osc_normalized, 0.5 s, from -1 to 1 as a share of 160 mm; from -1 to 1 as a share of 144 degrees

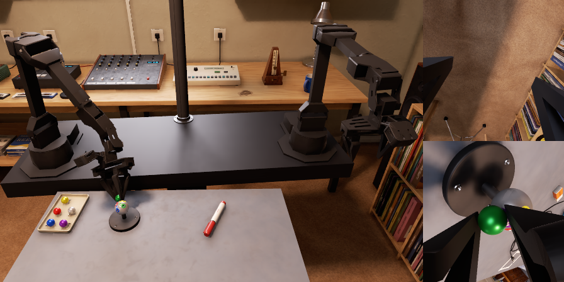R 308 -193 65, 67 16 -72, 34 80 50, 21. L 396 472 233, 1 6 -100, 0 100 6, 66. Camera 977 30 682, -84 7 -54, 8 100 -1

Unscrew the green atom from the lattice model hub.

[0.000, 0.000, 0.000, -0.034, -0.008, 0.036, 0.50, 0.000, 0.000, 0.000, 0.000, 0.000, 0.000, -1.00]
